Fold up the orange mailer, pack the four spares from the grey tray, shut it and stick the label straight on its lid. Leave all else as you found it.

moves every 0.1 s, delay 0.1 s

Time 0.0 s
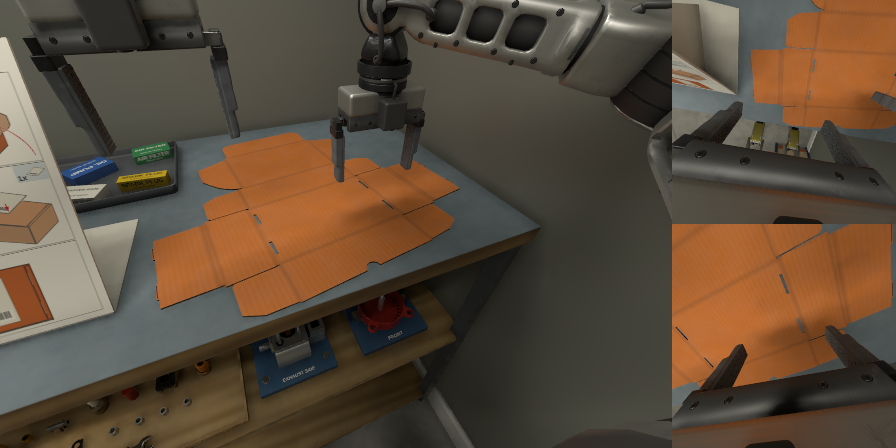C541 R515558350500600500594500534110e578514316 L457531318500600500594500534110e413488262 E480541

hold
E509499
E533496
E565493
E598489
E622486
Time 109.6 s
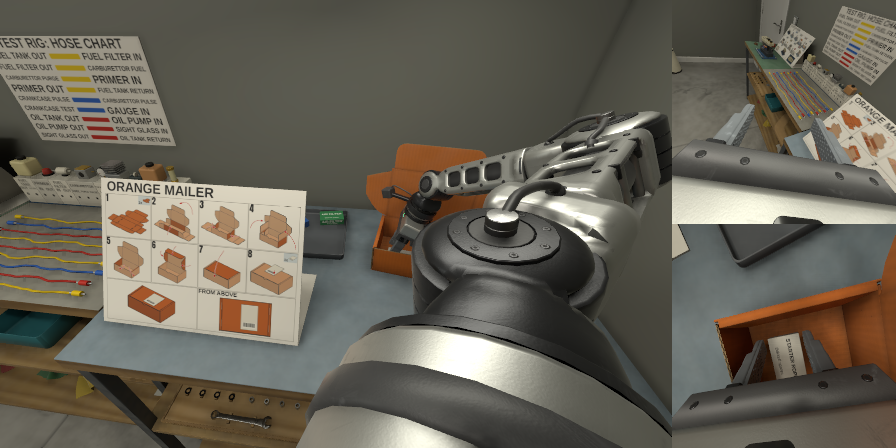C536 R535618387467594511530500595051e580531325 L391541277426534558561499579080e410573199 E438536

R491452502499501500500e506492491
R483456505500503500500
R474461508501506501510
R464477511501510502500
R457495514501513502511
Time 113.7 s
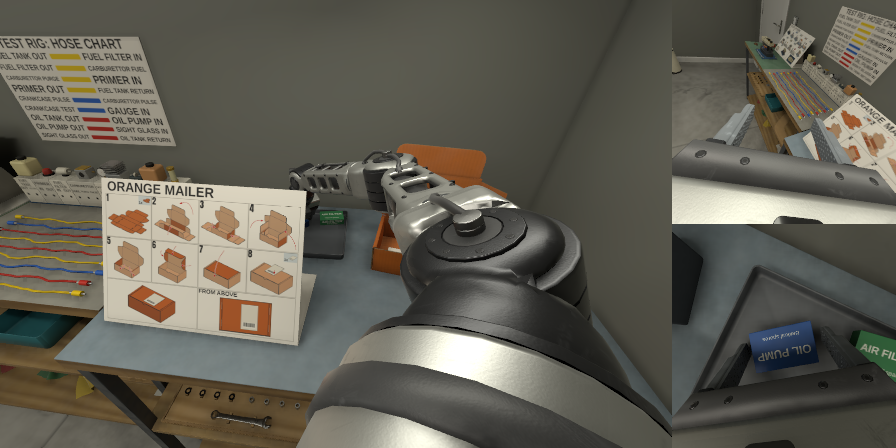C536 R466625424475589538583500556083e522552350 L391540277426534558561499579080e410573199 E438536

R501500500500500500493
hold
R500500500
R500499500
R500494500
R500487500
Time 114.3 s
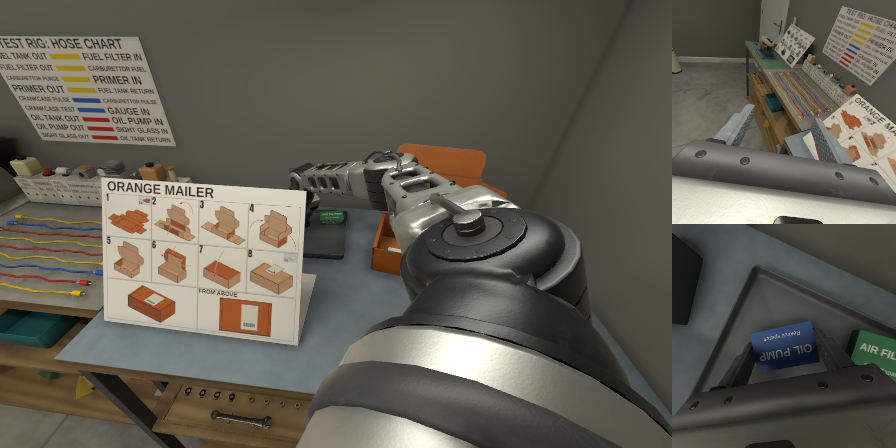C536 R466624424475589538583500556078e523552350 L391541277426534558561499579080e410573199 E438536

R499479500
R500474500
R500482500
R500494500
hold
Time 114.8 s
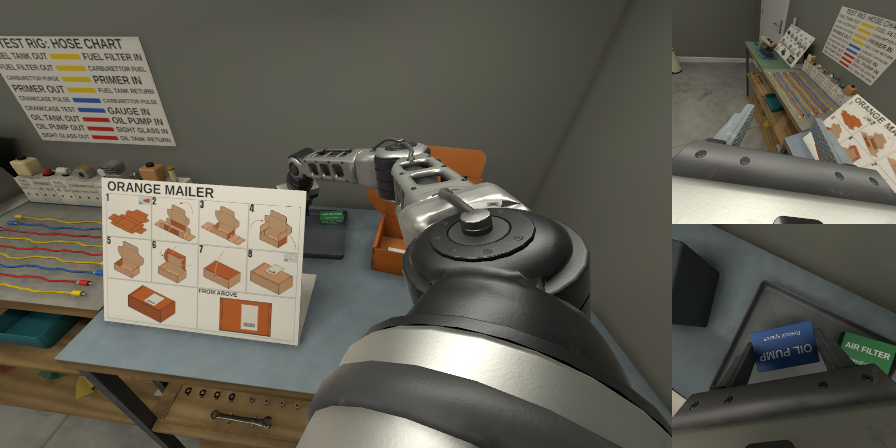C536 R466615424475589538583500555078e526547351 L391540277426534558561499579080e410573199 E438536

hold
R510484491500503500500
R522470482500507500500
R534474476500512500500
R539485472499515500500
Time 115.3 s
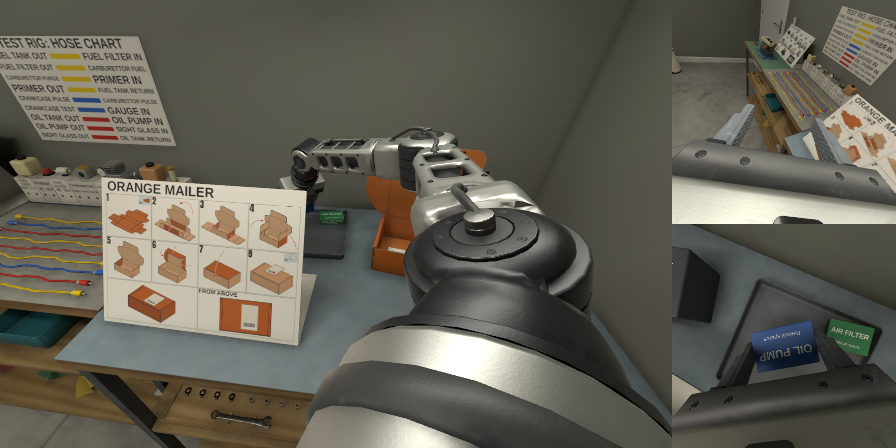C536 R473606419478589540587500549078e535543351 L391540277426534558561499579080e410573199 E438536

R543491472499516500500
R546491475500516500500
R548491478499516500500
R549492480499516500500
R550492481499516499500e534487479
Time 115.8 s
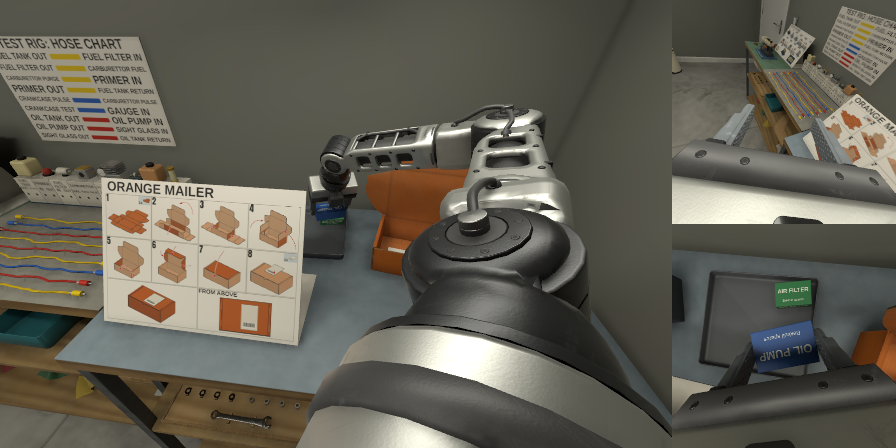C536 R497601406490589545598501521078e558533344 L391540277426534558561499579080e410573199 E438536

R550492483500516499500
R551493485500516500500
R552494486500516500500
R551495488499515500500
R551497490499515500500
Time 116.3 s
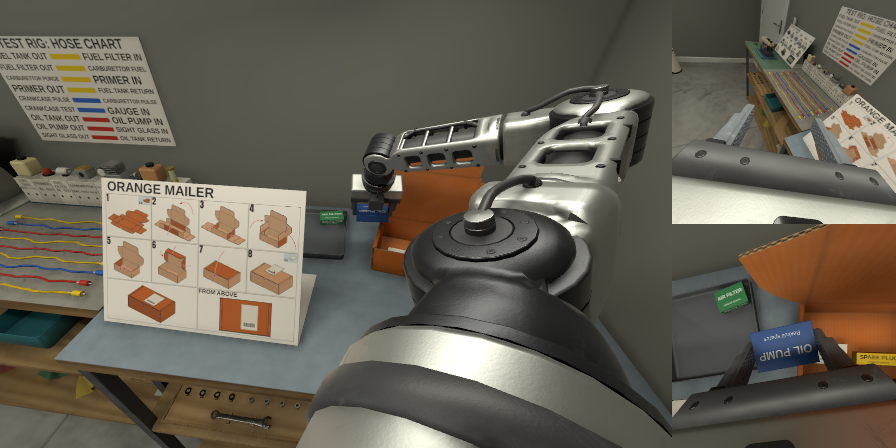C536 R525597397504589546600500491078e575526331 L391541277426534558561499579080e410573199 E438536

R552499493500515500500e519494476
R553500495500513500500
R552502497500508500500
R551506499
R548512500
